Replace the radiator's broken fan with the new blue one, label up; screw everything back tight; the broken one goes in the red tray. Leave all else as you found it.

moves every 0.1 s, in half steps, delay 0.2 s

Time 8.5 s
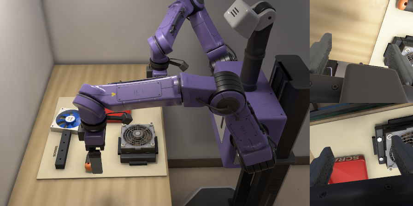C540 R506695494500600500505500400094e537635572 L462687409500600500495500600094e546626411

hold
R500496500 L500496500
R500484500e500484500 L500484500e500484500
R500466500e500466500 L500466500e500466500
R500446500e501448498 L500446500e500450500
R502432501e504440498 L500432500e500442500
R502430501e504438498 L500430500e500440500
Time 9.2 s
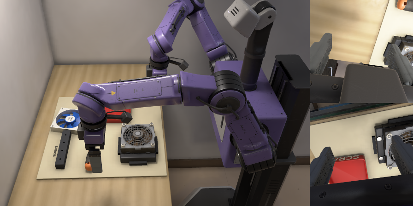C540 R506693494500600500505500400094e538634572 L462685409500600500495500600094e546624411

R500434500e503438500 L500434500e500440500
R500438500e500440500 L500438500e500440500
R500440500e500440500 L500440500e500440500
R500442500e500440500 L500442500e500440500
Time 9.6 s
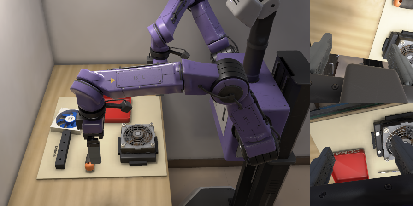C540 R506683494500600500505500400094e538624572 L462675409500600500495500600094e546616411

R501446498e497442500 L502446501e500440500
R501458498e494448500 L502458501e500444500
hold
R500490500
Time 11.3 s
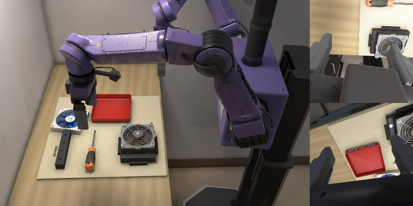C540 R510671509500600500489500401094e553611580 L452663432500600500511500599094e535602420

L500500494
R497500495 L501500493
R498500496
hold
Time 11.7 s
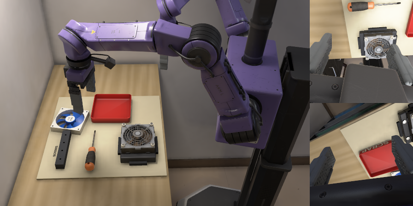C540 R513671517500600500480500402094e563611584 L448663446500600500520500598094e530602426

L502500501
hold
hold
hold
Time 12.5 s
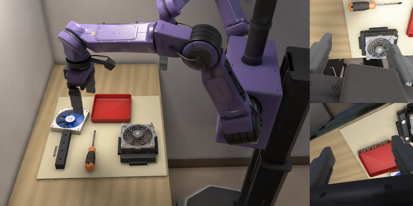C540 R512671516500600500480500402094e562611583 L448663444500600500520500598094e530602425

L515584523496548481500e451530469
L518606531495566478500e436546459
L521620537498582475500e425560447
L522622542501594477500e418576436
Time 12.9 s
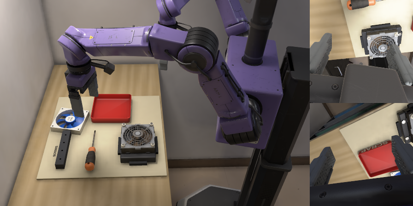C540 R513671516500600500480500402094e562611583 L450669446505600498531500595094e526604423

L519616542507602482500e417588427
L509602539513602490500e425598421
L497584531518598500500e436602417
L483562520519588508500e449602418
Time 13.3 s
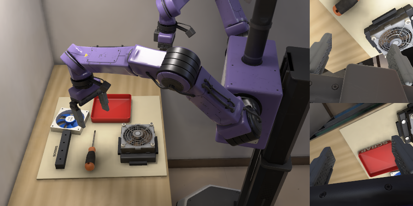C540 R512671516500600500480500402094e562611583 L453688452516598492570494571094e514614415

L472542508518576516500e464596422
L464526499517560520500e476586430
L462516492514546520500e485574440
L468508488511532518500e492556454
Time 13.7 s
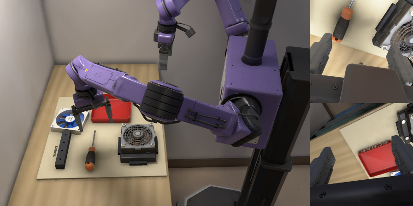C540 R512671516500600500480500402094e562611583 L452699456512599494595491528094e505629403

L476504488505520512500e497538469
hold
L494500498500504503500
L497498500502502501500
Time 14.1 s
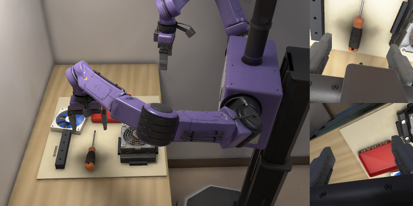C540 R512671516500600500480500402094e562611583 L446701455501600500600499507094e503639395

hold
hold
hold
L503522500500500500487
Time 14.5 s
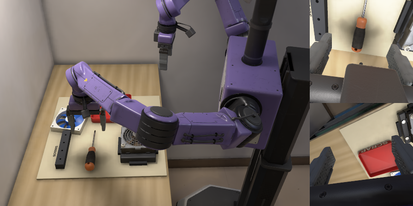C540 R512671516500600500480500402094e562611583 L445701454500600500600500505094e503640394

L503548500500500500465
L503588497
L501614496500500500497e484546497
L500626497e483554499
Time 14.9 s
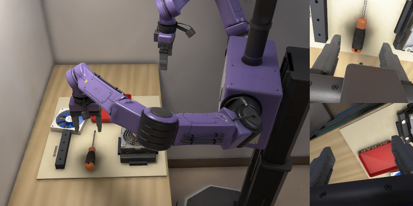C540 R512671516500600500480500402094e562611583 L446703454500600500600500504059e503641394

L501622498e483554501
L502602501e487546502
L503578500
L502548501
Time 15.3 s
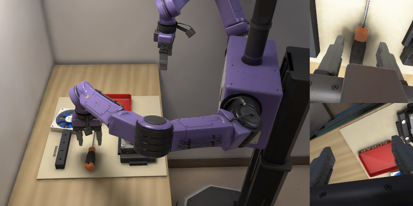C540 R512671516500600500480500402094e562611583 L446721454500600500600500504056e501648393

hold
L500508500
L500502500500500500460
L500500500500500500460
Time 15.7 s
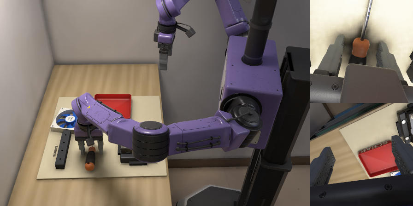C540 R512671516500600500480500402094e562611583 L446731454500600500600500504056e500653394

L500500500500500500460
L500500500500500500473
L500496500
L500486500
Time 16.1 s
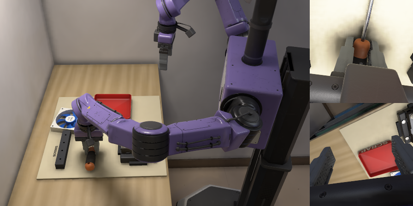C540 R512671516500600500480500402094e562611583 L446731454500600500600500504027e500653394

L500472500
L500464500
L500462500
L501472498
hold
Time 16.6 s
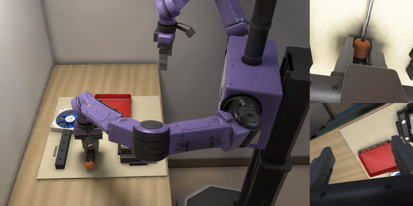C540 R512671516500600500480500402094e562611583 L446729454500600500600500504027e500651394

hold
hold
hold
R484496507500512500497 L502478501
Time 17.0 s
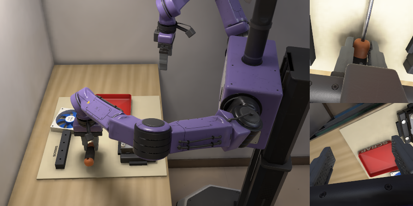C540 R512671516500600500480500402094e562611583 L446725454500600500600500504027e500650393

R466492513500526500492 L500454503499500502500
R435484524500546500500 L500418506495504503500e509466502
R413480531500564500494 L502394513491508508500e511454509
R395474540500576500500 L508392531477522517500e508442528
R386474542500584500495 L514402549464536530500e505436546
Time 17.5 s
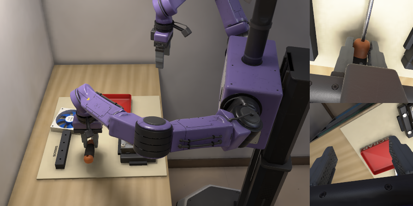C540 R508670517500600500470500405086e562610582 L446720454499600500600501504027e501647393

R380472545502586501500 L518418562452548541500
R380472545502588501494e455496441 L519428571447552547500
R379472547502588501500e450502439 L519432574446554548500
R379472544500588503495e442510438 L518434575446554548500
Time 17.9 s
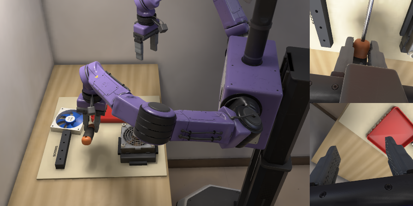C540 R492666523501600500434500425075e558608575 L447705460486598486599512488027e502638399

R383472542500584503500e438516434 L518434578446556548500
R390474538500580503500e436524436 L519434579446556548500
R409478533502566501500 L520432582447556550500
R430484524502552501500 L521430583447554550500
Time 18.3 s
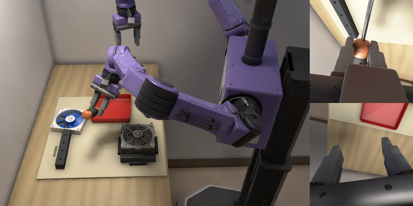C540 R474662530501600500408501462064e549609565 L450694471455584468585528455027e503629412

R459490515 L521430586447554550500e525466582
R479494506500516503497 L523428588446554548500e525474576
R493498502499506502497 L524428589446556548500e524480568
L526428590446556548500e523482559
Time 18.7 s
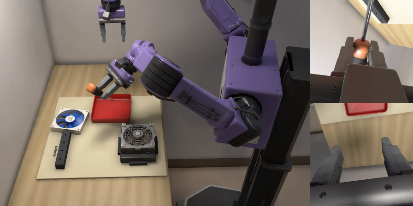C540 R461659535501600500400501492064e541613557 L453684483427558465559530425027e507622425

L527430589447554547500e523484551
L525436584453550544500e519488540
L523446572461542537500e515492529
L519460555470532529500e510496519
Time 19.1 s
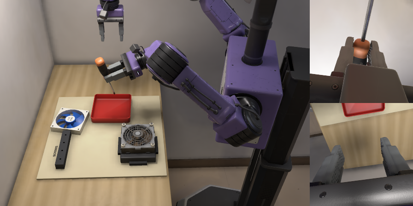C540 R460658535500600500400500495061e541613557 L457673497407528477528517405027e510619435

L513474534482520519500
L507488516489510509500
hold
L500498500
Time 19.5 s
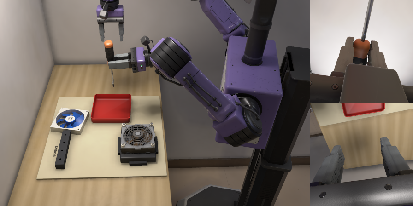C540 R460658535500600500400500495061e541613557 L460666507401508493507501400027e512618439

hold
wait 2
L500500500
R501500490
R502502473
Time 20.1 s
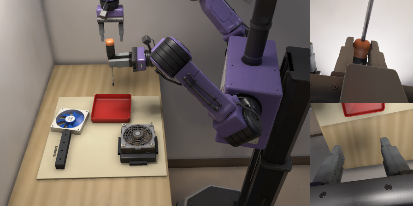C540 R460658535500600500400500495061e541613557 L460665508400507494506499400027e512618439

R504502443
R505504410
R508504389
R507504383
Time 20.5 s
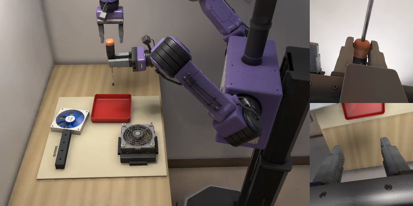C540 R461659530500600500400500495061e540613555 L460665508400507494506499400027e512618439

R507504396e487508447
R506504416
R505504441
R502502467
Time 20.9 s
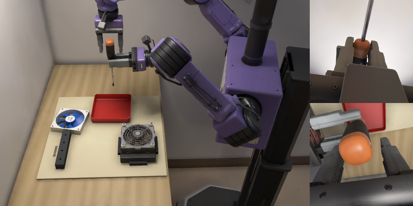C540 R462659513500600500400500495061e539613546 L460665507400507494506500400027e512618439

hold
hold
hold
hold
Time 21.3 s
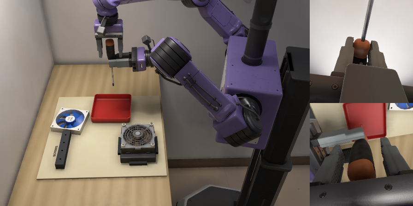C540 R462660508500600500400500495061e538615542 L460665508400507494506500400027e512618439

R500500500500500500460
R500500500500500500460
R500500500500500500460
R501500498500500500490
R502500501500500500490
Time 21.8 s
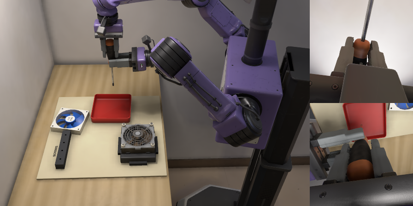C540 R462660508500600500400500494031e538615542 L460665508400507494505500400027e512618439

R502500501500502500490
hold
hold
hold
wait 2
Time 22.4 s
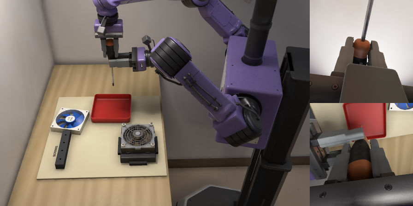C540 R462660508500600499400500494030e538615542 L460666508400507495505499400027e512618439

L500498500500498500530
hold
hold
hold
L511500499
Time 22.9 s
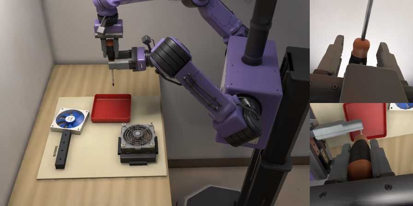C540 R462660508500600500400500495030e538615542 L460665508400507494506499400057e512618439

L531502500
L556502495
L578500482e532468506
L577500452e534462482
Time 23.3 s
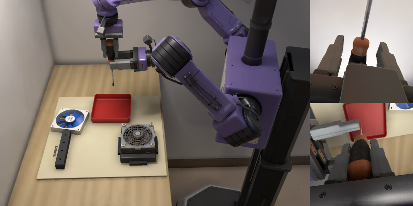C540 R462660508500600500400500495030e538614542 L462665508400507494506500400057e513618439

R501498498 L559498411e527460444
L538502378507494501497e526460425
L525508359516484500500e534458429
L519516369530468502500e546460471
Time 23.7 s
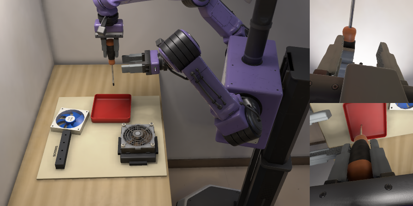C540 R462660508500600499400500495030e538614542 L473665501400507495505499400055e518612438

L520524399544452501500e557464522
L521528429554438501496e562470563
L521532450560432504500e561478580
L521536457563430503500
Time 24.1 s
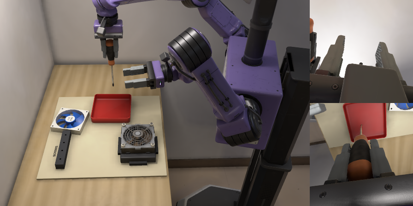C540 R462660507500600500400500495030e538614542 L476668481402508481520515403049e523606430

L521538460564430505500
L522540461563430503496e531498547
L525540464563432503500e508504525
L526540467563432503500e494506508
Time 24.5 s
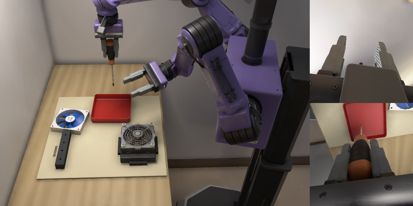C540 R462660508500600500400500495030e538614542 L479673475414518452551544426045e532603442

L526542469563432503500e491504498
L525542471563432503495e495500490
L526542472563432503500e496496483
L526542475563432503500e493494471
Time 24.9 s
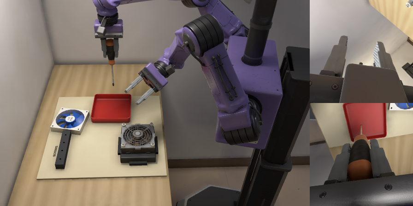C540 R462660508500600500400500495030e538614542 L483680470435536433570563466040e533604445

L528542476563434503500
L527542478563434503495
L525542479563434503500
L525542482564432502500e484492429
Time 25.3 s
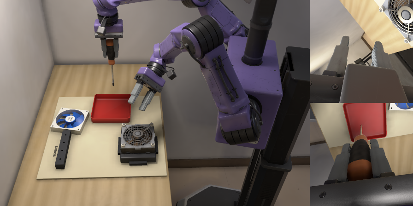C540 R462660508500600499400500495030e538615542 L487686466459558430572568514035e532604442

L524540484564432502500e485494419
L524540487564432502496e485498409
L522538487563434503500e491500403
L520538488563434503500
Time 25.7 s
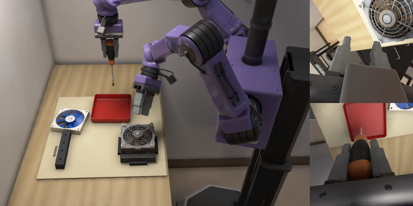C540 R462660508500600500400500495030e538614542 L490693463481580443557556559031e530602432

L520536488563434503500
L519536490561434502495
L518532491558436502500
L515528494554444501500e514518399
